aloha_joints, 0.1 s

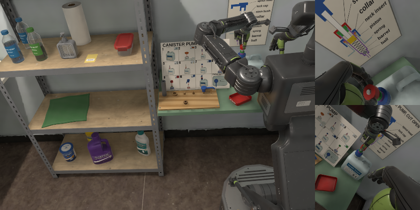R joints 126 15 -80 131 -84 98 -64, 281 2 1078, 0 0 -100, 100 0 0, 96, tips 15 -12 123, 21 106 124, 4 106 125, -13 107 122, -28 104 102. L joints 107 26 -102 92 72 -68 67, 573 64 981, -1 -1 -100, -100 8 1, 25, tips 16 -25 124, 25 -65 125, 6 -66 125, -10 -43 56, -22 -41 51. Torso joints 360. Base. Camera -793 560 1742, 76 3 -65, -4 -100 -9
[1.863, 0.457, -1.782, 1.603, 1.254, -1.182, 1.175, 0.26, 0.016, -0.025, 0.124, 0.025, -0.065, 0.125, 0.006, -0.066, 0.125, -0.010, -0.043, 0.056, -0.022, -0.041, 0.051, 2.206, 0.263, -1.388, 2.284, -1.462, 1.710, -1.112, 1.00, 0.015, -0.012, 0.123, 0.021, 0.106, 0.124, 0.004, 0.106, 0.125, -0.013, 0.107, 0.122, -0.028, 0.104, 0.102, 0.360, 0.000, 0.000, 0.000]

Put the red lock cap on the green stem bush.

[1.852, 0.457, -1.786, 1.605, 1.244, -1.176, 1.182, 0.11, 0.018, -0.045, 0.119, 0.023, -0.055, 0.122, 0.006, -0.056, 0.122, -0.010, -0.044, 0.055, -0.021, -0.041, 0.051, 2.206, 0.263, -1.388, 2.284, -1.462, 1.710, -1.111, 1.00, 0.015, -0.012, 0.123, 0.021, 0.106, 0.124, 0.004, 0.106, 0.125, -0.013, 0.107, 0.122, -0.028, 0.104, 0.102, 0.360, 0.000, 0.000, 0.000]
